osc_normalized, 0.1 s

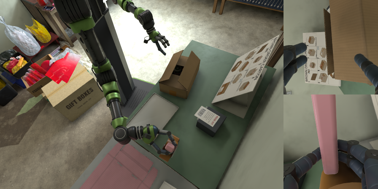R 606 -488 204, 98 -8 -20, -14 -95 -29, 15, tips 0 -17 145, 12 15 145, -12 15 146. L 339 75 203, 83 -47 -30, -26 15 -95, 80, tips 0 49 146, 12 -48 147, -12 -48 147. Base. Camera 698 -684 1007, -36 41 -84, 88 44 -16

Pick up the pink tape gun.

[-0.021, -0.024, -0.044, 0.161, -0.031, 0.011, 0.99, 0.000, 0.000, 0.000, 0.000, 0.000, 0.000, 0.000, 0.000, 0.000, 0.000, -0.002, 0.000, 0.000, 0.000, 0.000, -0.27, 0.000, 0.000, 0.000, 0.000, 0.000, 0.000, 0.000, 0.000, 0.000, 0.000, 0.000, 0.000]
